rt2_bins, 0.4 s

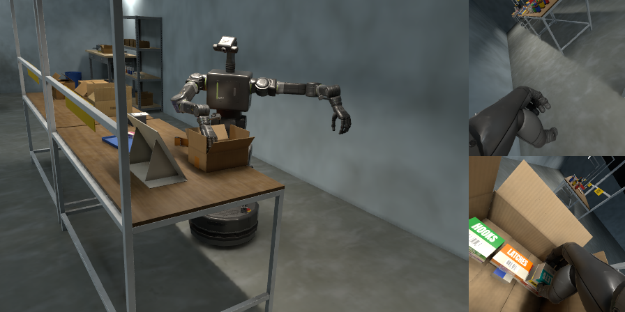R 661 27 867, 7 -7 -99, 72 69 0, 33, tips 14 21 124, 21 70 125, 4 70 124, -12 70 121, -28 68 110. L 408 694 979, -6 -5 -100, -76 -64 7, 40, tips 15 -19 124, 21 -74 126, 4 -75 125, -13 -75 121, -27 -77 109. Base. Camera 2499 446 1491, -93 -15 -32, -17 98 5

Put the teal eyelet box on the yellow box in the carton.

0 128 128 130 128 128 128 158 128 117 130 128 135 129 128 132 128 128 131 128 128 130 128 128 128 128 128 128 128 148 128 128 128 128 128 128 128 128 128 128 128 128 128 128 128 128 128 128
